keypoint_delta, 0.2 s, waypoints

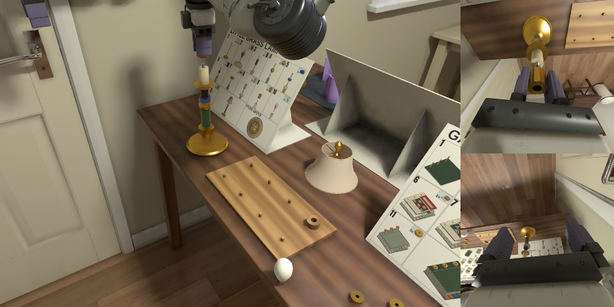R -447 208 817, 0 100 0, -53 0 85, 94. L -73 303 878, 0 100 0, 28 0 -96, 29. Base. Camera 615, 0 59 81, 100 0 0

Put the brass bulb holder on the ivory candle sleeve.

R500500500 L500514500497501509503501490
